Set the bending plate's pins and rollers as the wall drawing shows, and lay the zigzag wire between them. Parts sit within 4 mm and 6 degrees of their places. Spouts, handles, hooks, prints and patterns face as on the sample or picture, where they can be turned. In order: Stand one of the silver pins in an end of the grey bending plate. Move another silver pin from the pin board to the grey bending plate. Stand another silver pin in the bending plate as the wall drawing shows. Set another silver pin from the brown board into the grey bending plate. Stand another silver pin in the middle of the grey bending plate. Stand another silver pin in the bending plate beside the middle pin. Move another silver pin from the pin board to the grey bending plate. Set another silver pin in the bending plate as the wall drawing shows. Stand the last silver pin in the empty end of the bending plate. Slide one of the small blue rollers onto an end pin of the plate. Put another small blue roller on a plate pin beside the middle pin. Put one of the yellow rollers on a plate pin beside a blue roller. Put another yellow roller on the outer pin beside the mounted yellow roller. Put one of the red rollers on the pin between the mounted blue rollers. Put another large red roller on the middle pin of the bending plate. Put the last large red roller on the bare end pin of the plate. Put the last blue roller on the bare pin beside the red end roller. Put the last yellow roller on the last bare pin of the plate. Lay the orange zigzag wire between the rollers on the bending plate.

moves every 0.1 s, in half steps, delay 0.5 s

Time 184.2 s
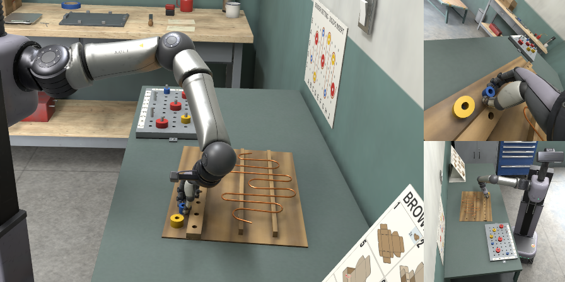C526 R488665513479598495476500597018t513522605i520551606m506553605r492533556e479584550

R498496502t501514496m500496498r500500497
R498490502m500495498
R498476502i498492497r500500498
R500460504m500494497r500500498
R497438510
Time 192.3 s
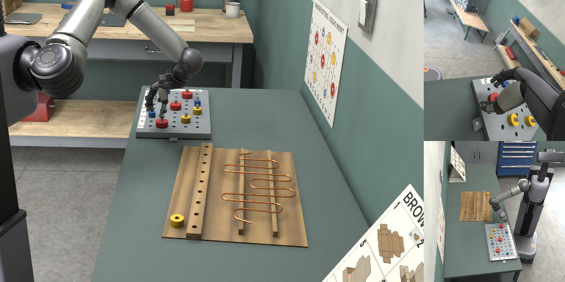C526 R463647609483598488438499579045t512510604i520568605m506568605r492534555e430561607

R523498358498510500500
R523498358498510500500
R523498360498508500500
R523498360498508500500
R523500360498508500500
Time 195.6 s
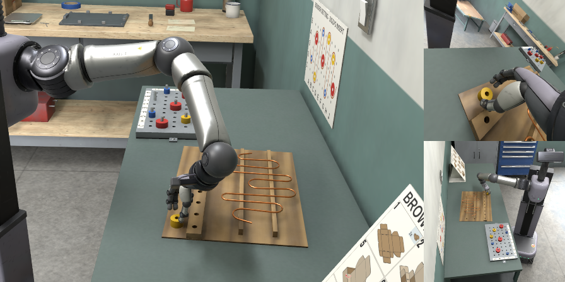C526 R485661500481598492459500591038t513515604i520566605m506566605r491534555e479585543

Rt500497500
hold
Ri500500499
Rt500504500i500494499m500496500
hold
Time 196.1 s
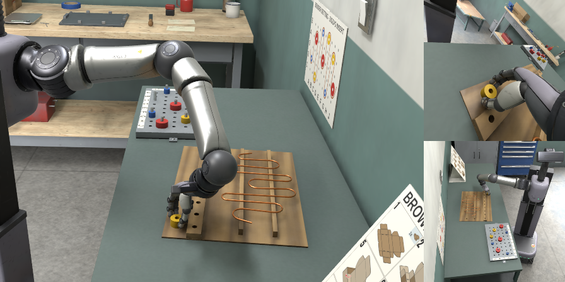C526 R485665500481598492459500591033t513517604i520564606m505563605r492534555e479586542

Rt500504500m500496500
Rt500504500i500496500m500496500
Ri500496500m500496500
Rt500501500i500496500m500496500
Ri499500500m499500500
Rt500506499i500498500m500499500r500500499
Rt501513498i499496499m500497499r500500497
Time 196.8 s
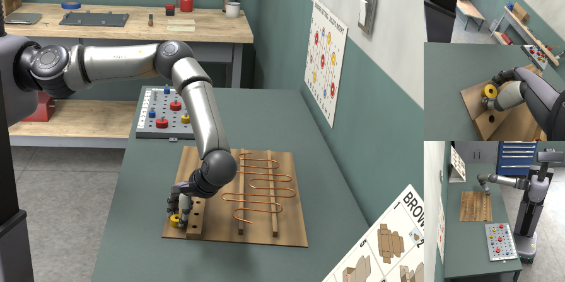C526 R485665500481598492459500591027t513519604i520558605m505559605r491534555e479586542

Rt501515496i499494498m500494498
Ri499494498
Rt501514496i499492498m500492497r500500498
Rr500500498
R500496502r500500498
R500490502r500500498
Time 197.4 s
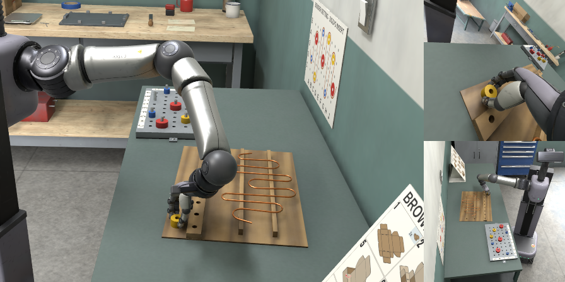C526 R485665500481598492459500591023t513521604i520557606m505557605r491534554e479586542

R500476502
R498460504r500501498
R497438510
R495422524
R491420555r500501498
R485428589
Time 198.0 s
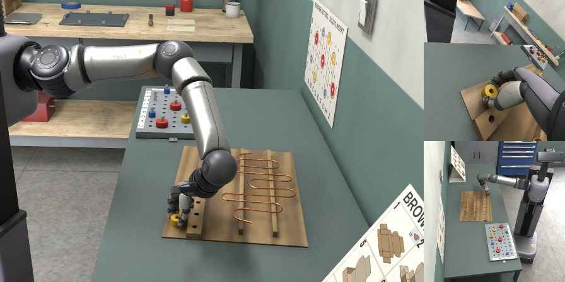C526 R485665500481598492459500591022t513522604i520556605m506557605r492534550e479586542

R480450618e476440602
R478472634e467442607
R477488642e459448606
R476494644
R476496644
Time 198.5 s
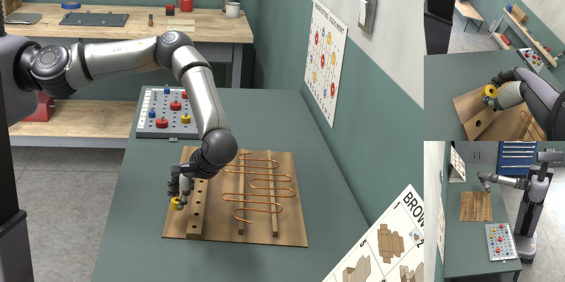C526 R485653503481598491459500591022t513522604i520556605m506557605r491535548e479581549

R476498644
R477498642
R477498642
R475498642
R475498642
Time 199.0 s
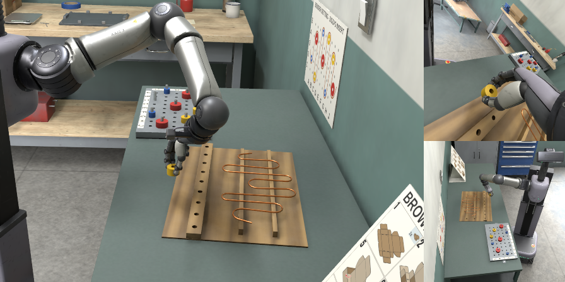C526 R481647529481598491459500591022t513522604i520556605m506557605r491536547e472570570

R475498642
R477498642
R477498642
R477498642
R477498642
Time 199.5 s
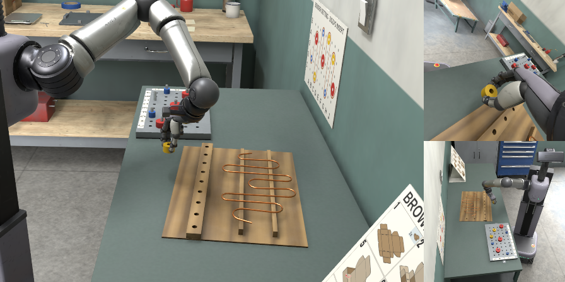C526 R476647558481598491459500591022t513522604i520556605m506557605r491536547e458564590

R477498642
R477496642
R477498642
R477498642
R477498642
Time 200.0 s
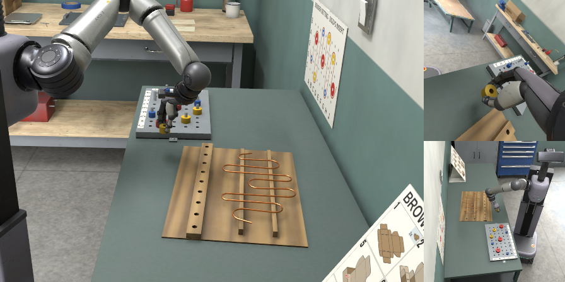C526 R471647587481598491459500591022t513522604i520556605m506557605r491536547e441562602

R477498642
R477498642e481506508
R477498642e491510507
R477496642e497516510
R477496640
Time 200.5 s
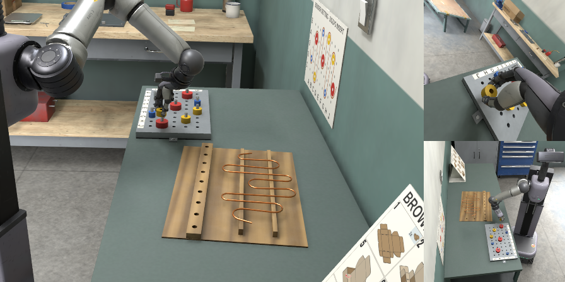C526 R466647617481598491459500591022t513522604i520556605m506557605r491536547e427563609

R477496638
R481500627
R482504613
R487510593
R489516573
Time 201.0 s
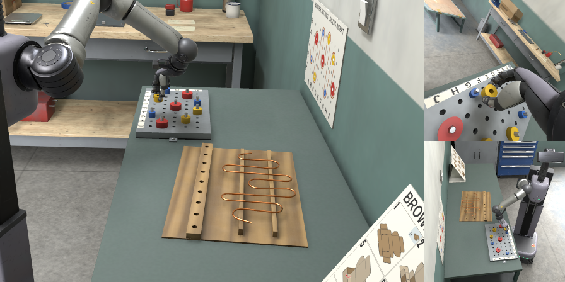C526 R462647646481598491459500591022t513522604i520556605m506557605r491536547e422566612

R492518549
R497518528
R499512512
hold
hold
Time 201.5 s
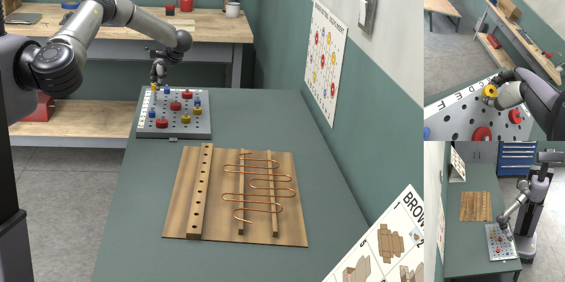C526 R457648671481598491459500591022t513522604i520556605m506557605r491536547e424575615

hold
hold
R496498498
R496500498
R494502499
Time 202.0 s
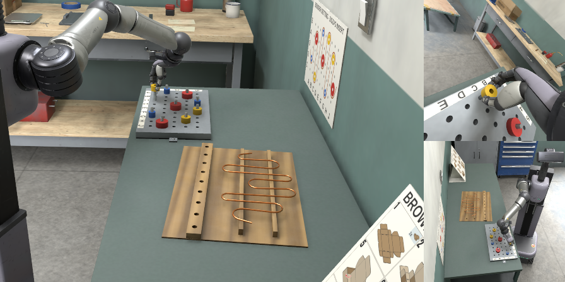C526 R457652678481598492459500591022t513522604i520556605m506557605r491536547e426580616

R496506500
R496510500
R498512498
R498512498
R498512498
R498512498
R498512498t500513497r500501500
R498512500
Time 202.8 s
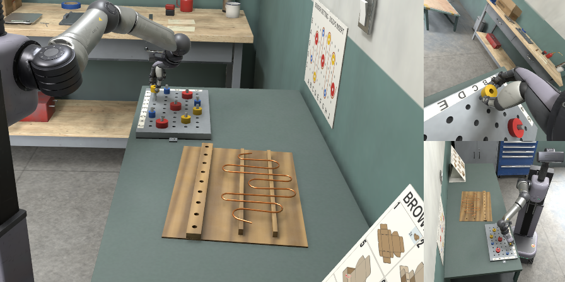C526 R456653678481598492459500591022t513522604i520556605m506557605r491536547e426581617

R498512500
R496512500
R496512498
R498512498
R498512498
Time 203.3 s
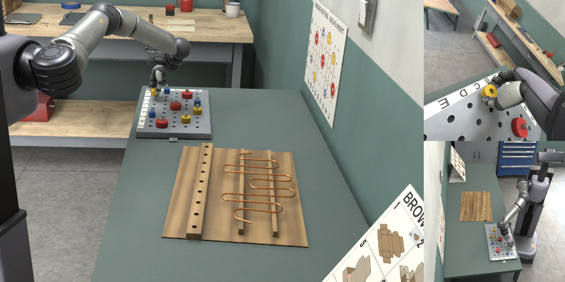C526 R456656678481598492459500591022t513522604i520556605m506557605r491536547e426583617

R498508500
hold
hold
R498498498
hold
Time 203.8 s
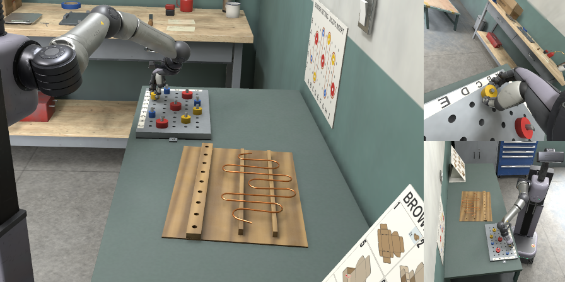C526 R456659678481598492459500591022t512521604i520555605m506557605r491537547e427584617

hold
R498500498t501507498i500497499m500496499
Rt500499500i500499500m500499500
Rt500498500i500502500m500502500
Rt500498500i500503500m500503500
R498494498t500497500i500504500m500504500
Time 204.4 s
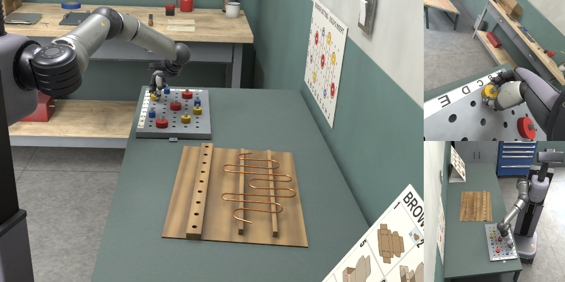C526 R456660678481598492459500591022t512521604i520555605m506557605r491537547e427585617

R498486500t500494500i500507500m500507500r500499502
R498464500i500506500r500499504
R496446500t501497500r500499504
R496438498i500502500r500499505
R496444498r500499504
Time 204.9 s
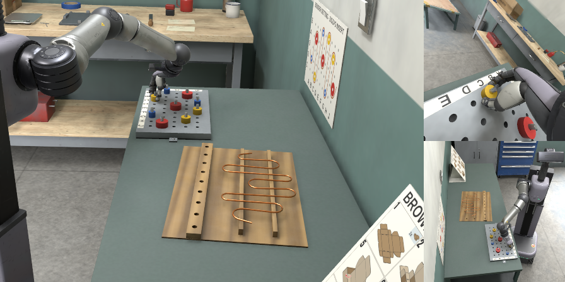C526 R456661678481598492459500591027t512519604i520558605m506559605r491537547e427586617

R498456498r500499504
R498468500
hold
R498490500
hold
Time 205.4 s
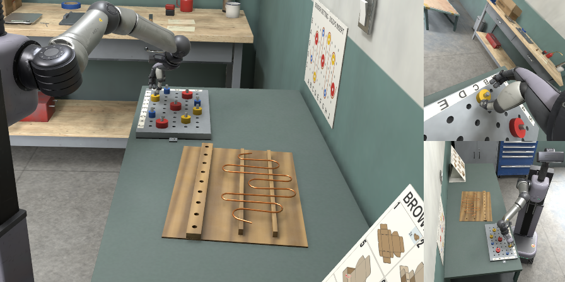C526 R456653678481598492459499591038t512514604i520565605m506565605r492535552e426582617

hold
hold
hold
Rt500497501i499504501m499496499
Rt500490501i497512501m499483490
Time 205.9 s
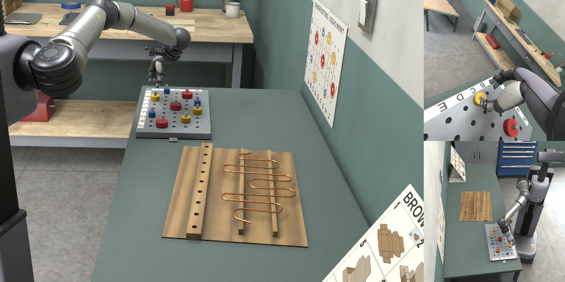C526 R456648678481598492459500591039t513514604i520565605m506565605r492534555e425578616

Rt500482500i496519500m499473473
Rt500480498i495519498m500478465
Rt500485498i495512497m501488472
Ri497505498m501497486
Rm500498494
Rm500500496
R498498496t500503501i499496501
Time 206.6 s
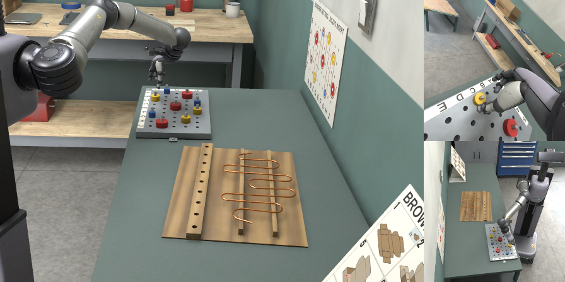C526 R456648678481598492459500591048t512501605i517581606m504542587r492534555e425578616

R506498483t500509500i499490495m500501498
R516498466t501513496i500488491
R534498438500502498500t500513489i500491488
R549500411500506498500t500506493i500498494
R560502388498508496500t500503494i500499497
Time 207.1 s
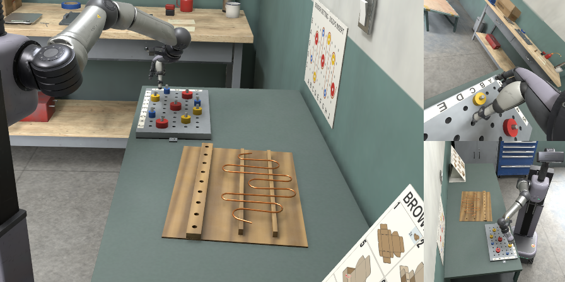C526 R456648678481598492459500591059t512490603i513587605m505536564r492534555e425578616

R567502377499510494500t500502500i500497499
R570500371499512492500t500506499i501493498m500500498r500500499
R570500369499514492500t500501500i500499500m500500499r500499500
R570500369499514492500t500504499i500497500m500500499r500500499
R570502369499514492500t500498498i500504500m500500501r500500501
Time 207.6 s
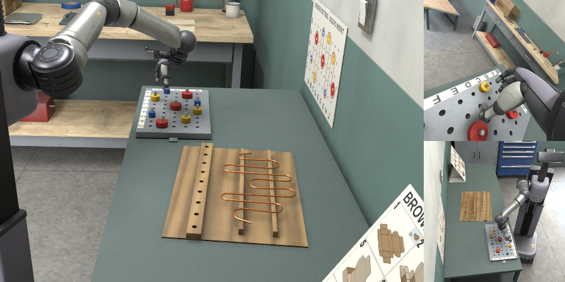C526 R462648668482598492461500592037t513505596i512572595m505537563r492534555e426575615

R570502369499514492500
R570502369499514492500
R570502371499514492500
R570502371499514492500
R570502371501514492500
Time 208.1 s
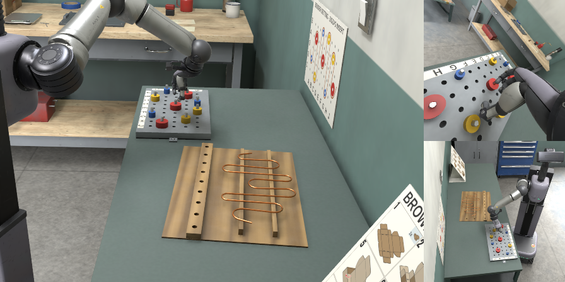C526 R478649642486599494470502595030t513509595i513568594m505537561r492534555e431568611

R570502371501514492500
R570502369499514492500
R570502371499514492500
R570502371499514492500
R570502371499514492500
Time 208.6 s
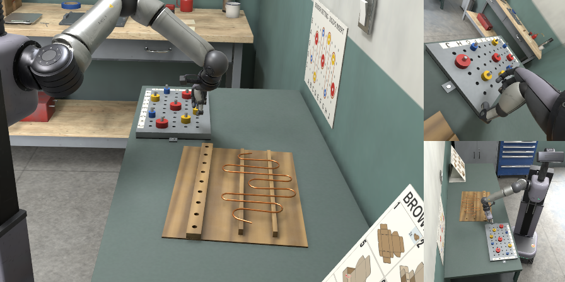C526 R493649616491599495479503598034t513507593i513572594m505537562r492534556e442566604

R570502369499514492500
R570502369499514492500
R572502372499514492500
R572502372499514492500
R570504371499514492500
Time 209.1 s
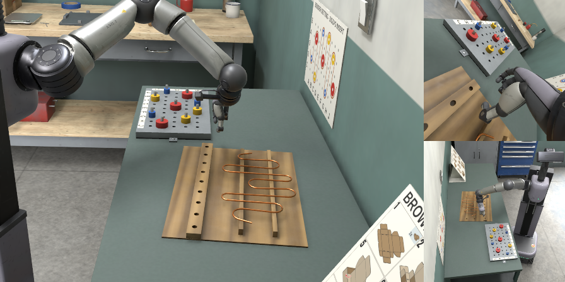C526 R509650590496600496489503599034t513507593i513572594m505537562r492534556e456567594

R567508375501514492500
R562518387501512492500
R554528402
R539540424498506496500
R527546447
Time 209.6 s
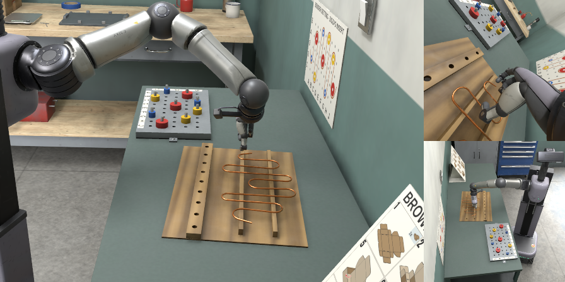C526 R525651564501600496499504600034t513507593i513572594m505537562r492534556e470573578

R514542471
R508532487
R502520496500500498500
hold
hold
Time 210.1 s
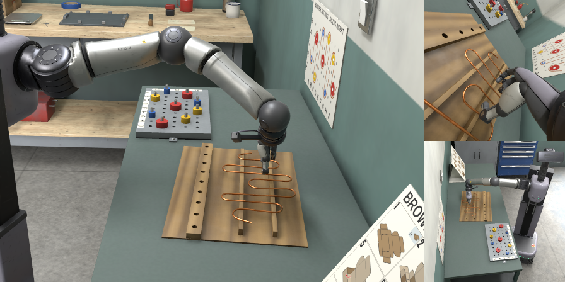C526 R537656543504600496506504600034t513507593i513572594m505537562r492534556e479583560

hold
hold
hold
hold
R498498504
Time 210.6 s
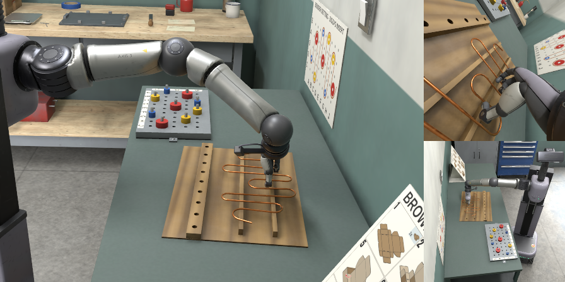C526 R538662540505600496507504600034t513507593i513572594m505537562r492534556e480588554

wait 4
R498504502
R498512502
R498520502
R500526502
R498526500
R498524502
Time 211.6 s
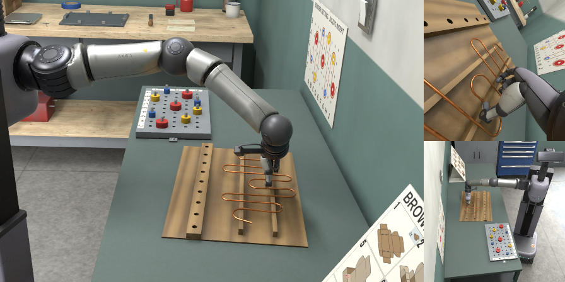C526 R538662541505600496507504600034t513507593i513572594m505537562r492534556e480588554

R498516502
hold
Rt501499499
hold
hold
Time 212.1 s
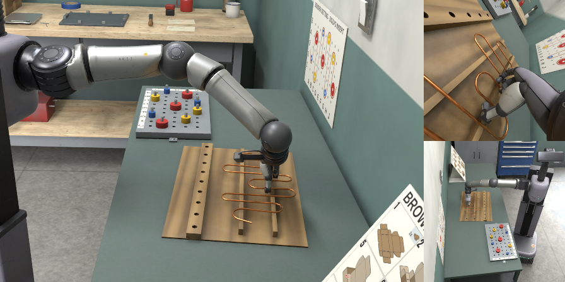C526 R538667541505600496507504600034t513507593i513572594m505537562r492534556e481590553

Rt501509498i501493498
Rt501512498i501489498
Rt501511498
Rt500501500i500499499
Rt499500499i500496498m500499499r500500499
Rt500504498i501493498m500500497r500500497
Rt500506498i501492498
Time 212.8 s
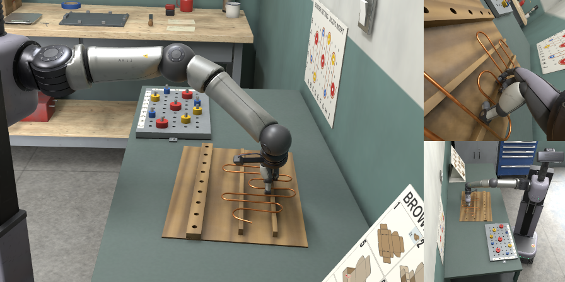C526 R538668541505600496507504600032t513509592i513569593m505537562r492534556e481591553

Rt500507498i501493498m500500497
Rt500508498i501494498m500500497r500500498
Rt501508498r500500498
Rt501508498m500500498r500500498
R498498500498500500500t500507498i500499500m500500498r500500498
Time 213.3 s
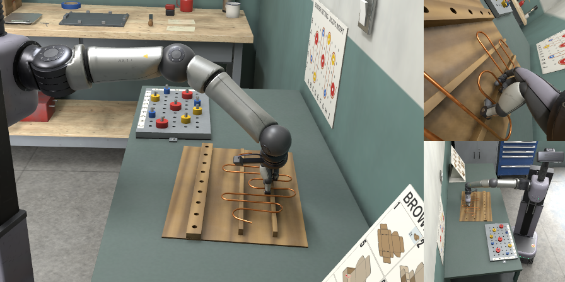C526 R538668541505600496507503600021t514514591i514559591m505537561r492534554e481591553

R498496500t500505498i500501500m500500498r500500498
R498492500r500501498
R498484500t500502499i500502501m500499499r500501499
R498476502500500502500t499501499m500498500r500501501
R496466502500500504500r500500502
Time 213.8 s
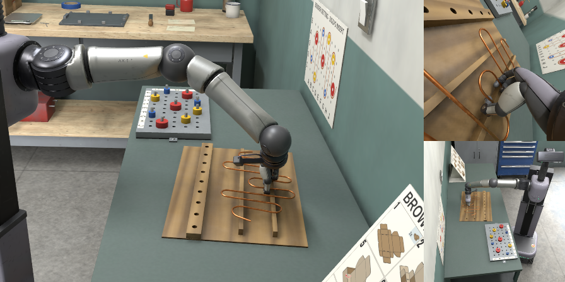C526 R538668541505600497507503600016t515518591i515554590m505539558r492534551e481591553

R492460501501500506500i499501500m500498502r500499503
R486458500503500506500t499500500
R484462500503500506500m500499502r500500502
R486470500t500499500i500500499m500500502
Rr500500502e498488496
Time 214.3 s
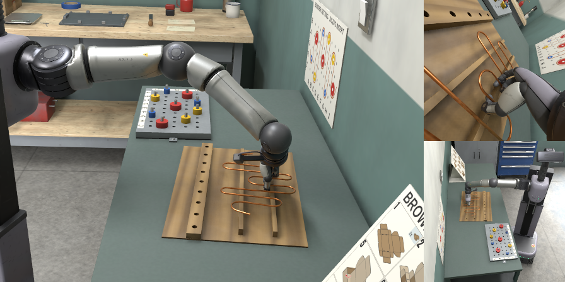C526 R538666541505600497507503600014t515520591i515557592m505538557r492535550e481590553

R496490502500500502500
Rm500500501
hold
Rm500500501
hold
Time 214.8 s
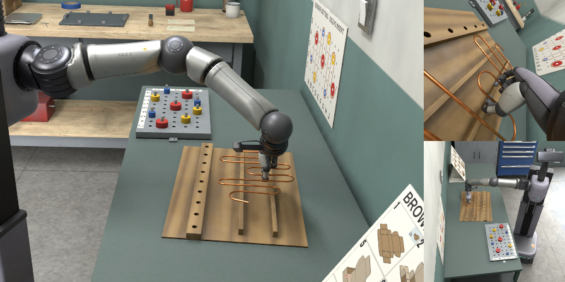C526 R536659541501600498507502600014t514520591i514558592m505536559r492534553e480587555

hold
R495494509m500500501
R490488519
R482480534
R476474547
R468468565502498500500
R462466580
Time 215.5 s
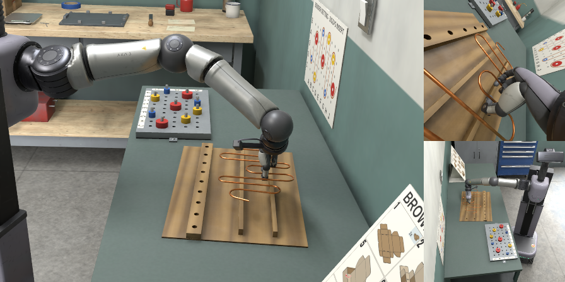C526 R536659541500600498507502600015t514519590i514559592m505536560r492534554e480586554

R454468597504496500500
R448474611504496500500
R445482618504494500500
R443490620
R443496620504494500500
